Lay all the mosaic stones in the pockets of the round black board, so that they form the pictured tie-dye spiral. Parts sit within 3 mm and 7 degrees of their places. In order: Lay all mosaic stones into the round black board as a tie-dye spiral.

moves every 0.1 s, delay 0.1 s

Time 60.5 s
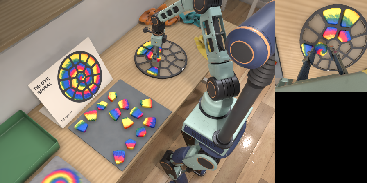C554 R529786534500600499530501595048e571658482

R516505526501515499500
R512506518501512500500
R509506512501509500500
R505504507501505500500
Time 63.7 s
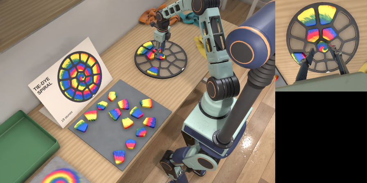C554 R534788543500600500556500583059e570663486

R472494468499515500500
R468496464499515500500
R465499461500514500500
R465500460500514500500
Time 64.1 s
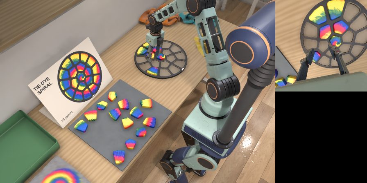C554 R522786529500600500573500569059e563658478

R464500460500515500500e479495481
R464500460500515500500
R464500460499515500500
R465500460499515500500
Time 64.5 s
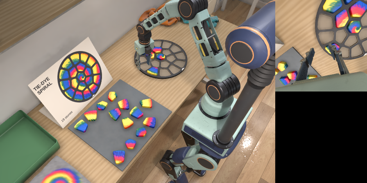C554 R508786514500600501585500553059e553655469

R465500461500514500500
R464499461500514500500
R463499460500515500500
R464500460500515500500
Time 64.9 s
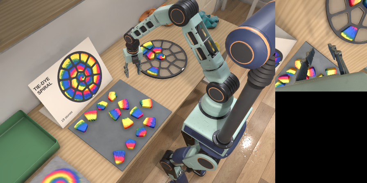C554 R490786494500600500595500531059e542655459

R465501460500514500500
R467502463500514501500
R469504466499515501500
R474506472499514500500
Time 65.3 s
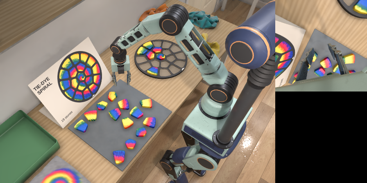C554 R475786477500600500600500509059e533657448

R479507477500513500500
R485508483500511501500
R489508488500508501500
R494507494500505500500
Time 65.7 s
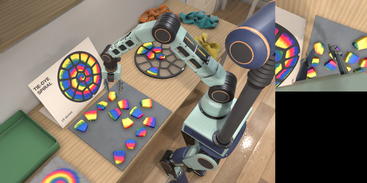C554 R465789466500600500599500489059e526661442

R497505497500502500500
R499502499
hold
hold
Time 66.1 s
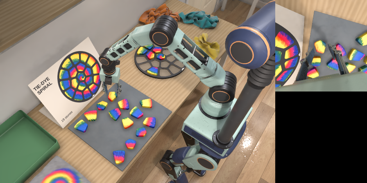C554 R464791464500600500599500484059e524663441

hold
hold
R499505499500501500500
R499510498
R499512499
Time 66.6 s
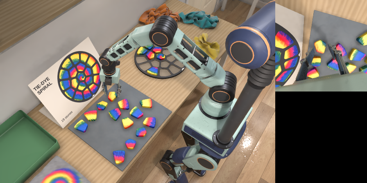C554 R463793464500600500599500483059e524663441

R500509500
R500506500
hold
hold
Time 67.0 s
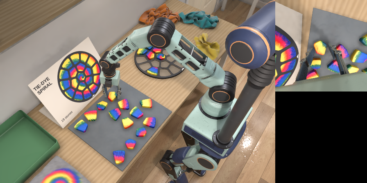C554 R463796464500600500599500483059e522665441

R500500500500500500487
hold
hold
hold
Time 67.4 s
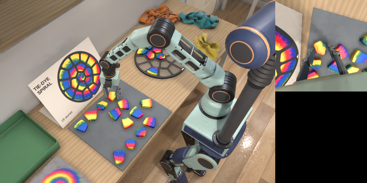C554 R463796464500600500599500483051e522665441

hold
hold
R500494500
R500487500
R501482501
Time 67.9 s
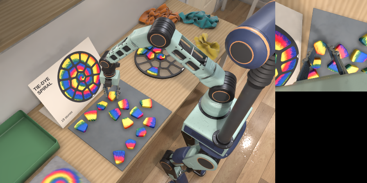C554 R463794464500600500599500483049e522665441

R504482504500498500500e511488503
R510485510500496500500
R516488517500495500500
R524492524500494500500
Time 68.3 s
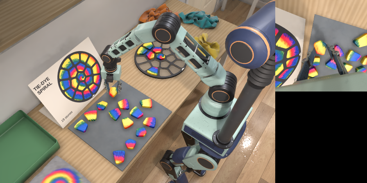C554 R466787467500600500599500487049e526660442

R529495530500493500500
R534498534500493500500
R536499536500493499500
R536500537500494499500
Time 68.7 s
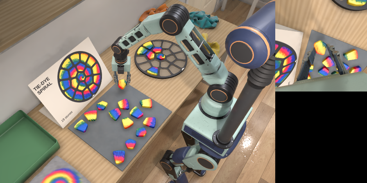C554 R479786480500600500600500497049e534656449

R537500538500494500500
R537500537500493500500
R537500537500493499500
R536500537500493499500
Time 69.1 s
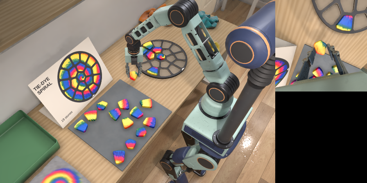C554 R496786497500600500600500508049e543654458

R536500537500493500500
R536499537501493500500
R535500536501493500500
R533501534500493499500
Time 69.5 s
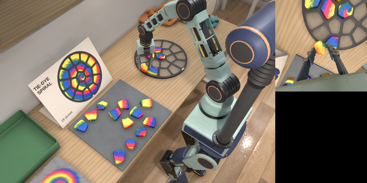C554 R510786511500600500599500517049e551653466

R531502532500494499500
R527504527500494500500
R522506521501494500500
R516506516501495500500
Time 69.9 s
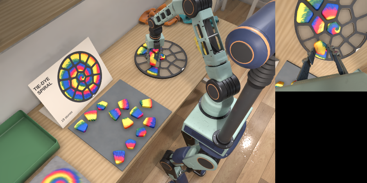C554 R524787526500600499596500528049e559656474

R510506511500496500500
R506505506
R503503503501499500500
R501501501
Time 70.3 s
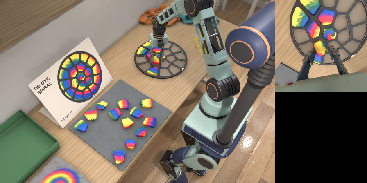C554 R528790530500600500595500533049e561658478

hold
hold
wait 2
R499506500
R499512500
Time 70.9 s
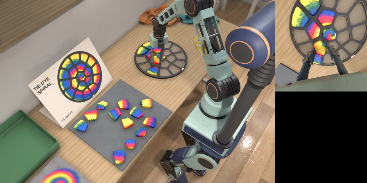C554 R529790531500600501594500533049e561658478

R499513500499499500500
R500509500
R500507500500500500500
R500506500
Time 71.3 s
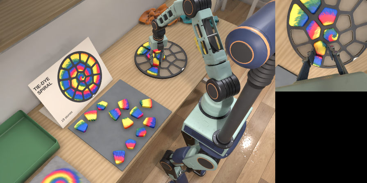C554 R528795531500600500594500534049e560661480

R500504500
R500502500
hold
R500501500500500500507
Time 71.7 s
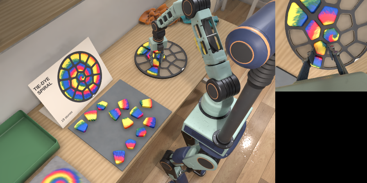C554 R528796531500600500594500534049e560662481

hold
hold
hold
hold
hold
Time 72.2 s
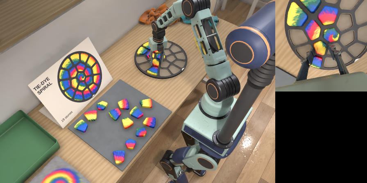C554 R528797531500600500594500534056e560662481

R500494500e504497499
R500487500e506493496
R499483498e505491493
R498484494500499500512
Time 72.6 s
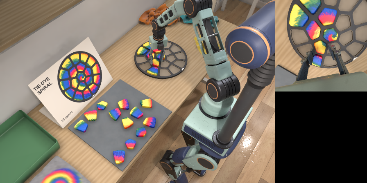C554 R528794531500600500594500534056e561660480

R495486486500498500500
R491489477500497500500
R487492468500496500500
R484494460499495500500
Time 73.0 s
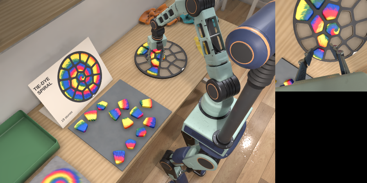C554 R526788525500600500593500536068e562655474

R482496454499495499500
R481498451500495499500
R481500450500495500500
R481500450499496500500
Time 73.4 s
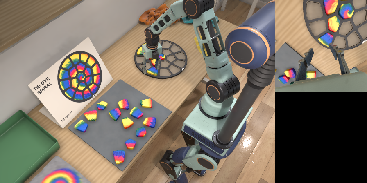C554 R518786505500600501590500543068e558649464

R481500449499496500500
R481500450499495500500
R481500450499495500500
R481500450499496500500
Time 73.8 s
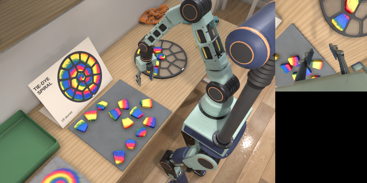C554 R509786481500600500586500550068e553646454

R480500449500496500500
R480500450500495500500
R482501453499495500500
R484503458499495500500
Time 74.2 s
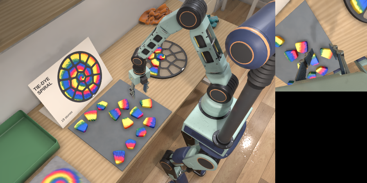C554 R501786461500600501583499555068e548644444

R486506463499495500500
R489508470499496501500
R492508479499497501500e491504497
R494508485500498500500e491505499
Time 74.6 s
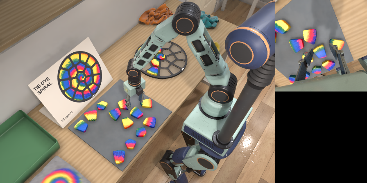C554 R495789444500600500579500561068e543645437

R496507492500498500500e493504500
R498504496
hold
hold
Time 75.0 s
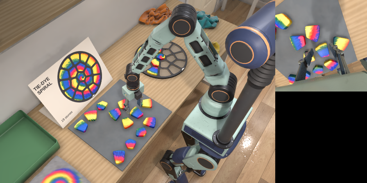C554 R493791440500600500578500563068e539647437

hold
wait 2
R500506499
R499511499
R499512500
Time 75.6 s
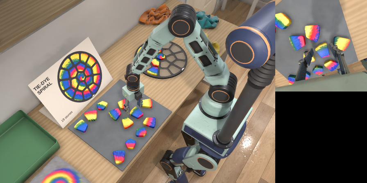C554 R493793440500600500578500563068e539647437

R500509501
R501506501
R500503500
hold
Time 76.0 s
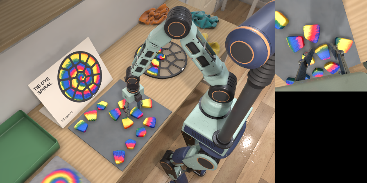C554 R493797440500600500578500563068e536650437

hold
R500500500500500500486
hold
hold
hold
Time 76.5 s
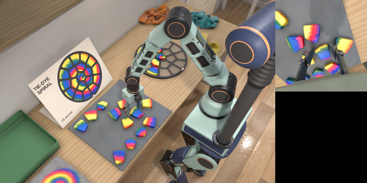C554 R493797440500600500578500563061e535650437

hold
hold
R500493500
R500486500
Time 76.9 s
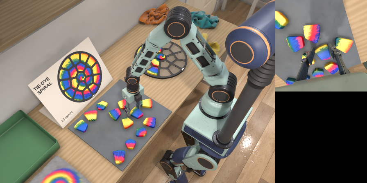C554 R493797440500600500578500563057e535650437

R501482502500498500500
R501483505500495500500
R502485513500491500500
R503488521500488500500
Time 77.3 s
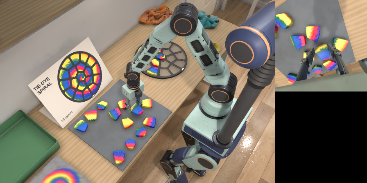C554 R493790441500600500575500566057e541646437

R504492530500485500500
R505496536500484500500
R507499541499483499500
R507500544500483500500
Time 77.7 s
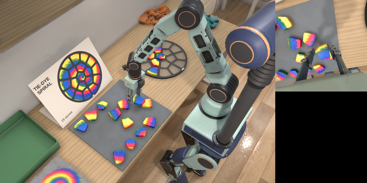C554 R495786454500600500560500580057e546645444

R507500545500483500500
R507500546500483500500
R507500545500483500500
R507500546501483500500
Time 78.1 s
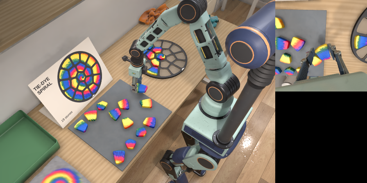C554 R499786476500600499534500594057e550648456

R507500545501483500500
R507500547501483500500
R507500546500483500500
R507501545500483501500
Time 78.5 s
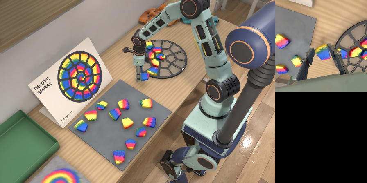C554 R502786496500600500508500600057e555652467

R506502542500483501500
R506502539501483500500
R505504533501483500500
R504506526501485500500
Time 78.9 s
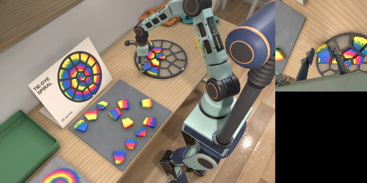C554 R505787514500600500482500598057e560659478

R503506519501488500500
R501506513500491500500
R501505508500494500500
R500503505501497501500
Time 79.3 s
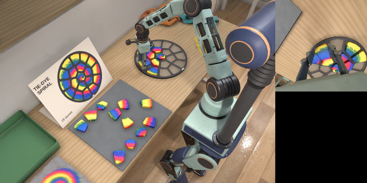C554 R506790522500600499466501594057e562664484

R500501501
hold
R500500500500500499500
R500500500
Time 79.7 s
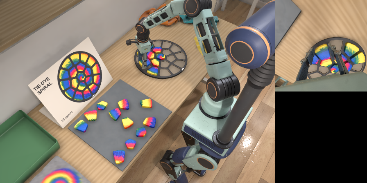C554 R506790523500600500464500593057e563665484

hold
hold
hold
R501505500
R503510499
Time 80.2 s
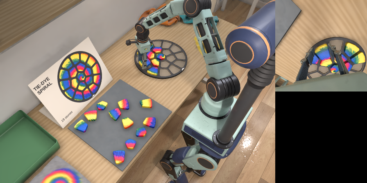C554 R506790523500600500464500593057e562665484

R502511499
R500509500
R500507500
R501505500
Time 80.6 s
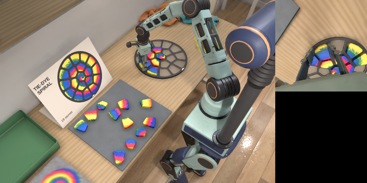C554 R507795522500600500464500593057e561667486

R500503500
R500502500
R500501500
R500501500500500500507
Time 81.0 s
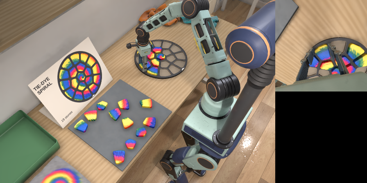C554 R507796522500600500464500593057e561668486

hold
hold
hold
hold
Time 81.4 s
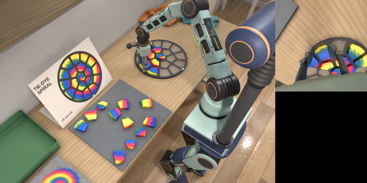C554 R507797522500600500464500593064e561668486

hold
R500493500
R500487500
R500484498500498500500
R499484494500495500503
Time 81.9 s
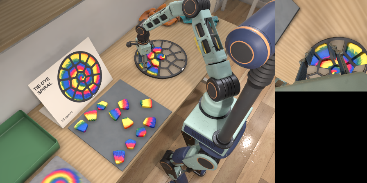C554 R507793522500600500464500593064e561666485

R497486486500491500503
R495488477499487500500
R493491466499484500500
R492494458500482500500
